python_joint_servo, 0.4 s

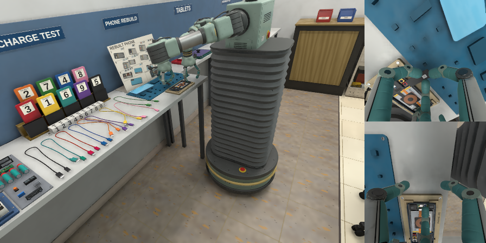R joints 81 -6 -99 96 -134 108 100, 360 106 835, 0 -10 -99, -87 50 -5, 73, tips 0 -45 146, 39 22 146, -39 23 147. L joints 72 53 -85 115 -138 99 27, 457 260 837, 10 -2 -100, 99 -8 10, 16, tips 0 16 132, 14 -7 132, -14 -7 132. Torso joints 349. Base. Camera -328 1200 1310, 49 -68 -54, -84 -54 -8
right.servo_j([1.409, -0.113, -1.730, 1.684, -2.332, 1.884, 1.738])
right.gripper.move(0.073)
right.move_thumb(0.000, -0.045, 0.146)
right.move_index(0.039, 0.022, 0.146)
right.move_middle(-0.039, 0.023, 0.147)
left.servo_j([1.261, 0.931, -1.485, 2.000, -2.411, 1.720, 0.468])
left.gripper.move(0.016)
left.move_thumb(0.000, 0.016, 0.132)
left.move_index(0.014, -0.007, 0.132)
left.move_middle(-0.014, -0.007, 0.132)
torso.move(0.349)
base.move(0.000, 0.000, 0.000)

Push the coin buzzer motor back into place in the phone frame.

right.servo_j([1.408, -0.105, -1.731, 1.691, -2.334, 1.883, 1.740])
right.gripper.move(0.074)
right.move_thumb(0.000, -0.045, 0.147)
right.move_index(0.039, 0.022, 0.147)
right.move_middle(-0.038, 0.023, 0.147)
left.gripper.move(0.001)
left.move_thumb(0.000, 0.014, 0.131)
left.move_index(0.010, -0.006, 0.130)
left.move_middle(-0.009, -0.005, 0.130)
